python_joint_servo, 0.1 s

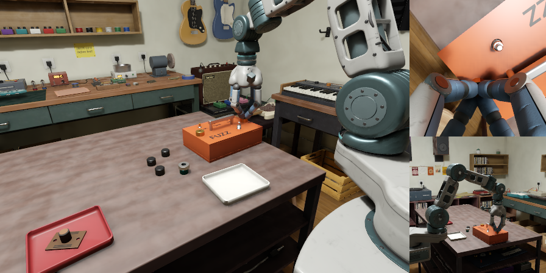R joints 33 -29 19 99 0 62 -15, 584 -118 971, 0 0 -100, 98 18 0, 4, tips 0 -12 156, 12 0 156, 0 11 156, -13 0 156. Torso joints 584. Base. Camera 29 404 1222, 77 -50 -41, -55 -83 -3
arm.servo_j([0.580, -0.512, 0.325, 1.735, 0.003, 1.083, -0.254])
arm.gripper.move(0.004)
arm.move_thumb(0.000, -0.012, 0.156)
arm.move_index(0.012, 0.000, 0.156)
arm.move_middle(0.000, 0.011, 0.156)
arm.move_ring(-0.013, 0.000, 0.156)
torso.move(0.584)
base.move(0.000, 0.000, 0.000)

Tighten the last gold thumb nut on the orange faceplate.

arm.servo_j([0.504, -0.412, 0.312, 1.771, 0.001, 1.061, 0.272])
arm.gripper.move(0.003)
arm.move_index(0.011, 0.000, 0.155)
arm.move_middle(0.000, 0.010, 0.155)
arm.move_ring(-0.011, 0.000, 0.155)
